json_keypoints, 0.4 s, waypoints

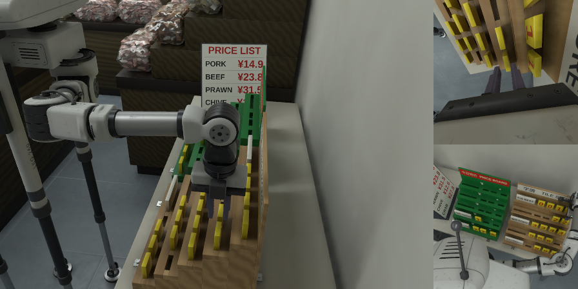R 718 -361 260, 1 0 -100, 100 0 1, 22. Base. Camera 761 -900 783, -8 84 -54, 99 12 3
{"arm": {"points": [717.5, -362.0, 380.1, 697.4, -361.5, 260.0, 739.3, -361.5, 260.3]}, "base": [0.0, 0.0, 0.000]}

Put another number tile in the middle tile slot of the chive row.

{"arm": {"points": [718.5, -367.3, 324.2, 698.7, -367.4, 204.0, 740.6, -367.4, 204.4]}}
